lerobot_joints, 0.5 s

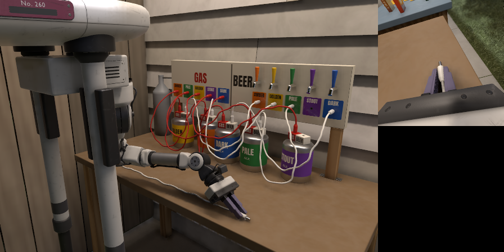R joints -62 55 117 132 111 44 26, 503 -287 15, -5 -82 -56, -100 6 0, 14. Torso joints 642. Base. Camera -215 -724 539, 71 65 -27, 67 -74 -1
{"j1.pos": -62.5, "j2.pos": 55.0, "j3.pos": 116.6, "j4.pos": 132.2, "j5.pos": 111.2, "j6.pos": 44.2, "j7.pos": 25.7, "grip.pos": 13, "t1.pos": 642.5, "forward.pos": 0.0, "left.pos": 0.0, "turn_left.pos": 0.0}

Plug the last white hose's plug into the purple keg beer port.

{"j1.pos": -50.7, "j2.pos": 64.3, "j3.pos": 98.1, "j4.pos": 131.9, "j5.pos": 97.2, "j6.pos": 57.8, "j7.pos": 23.3, "grip.pos": 0, "t1.pos": 641.3, "forward.pos": 0.0, "left.pos": 0.0, "turn_left.pos": 0.0}
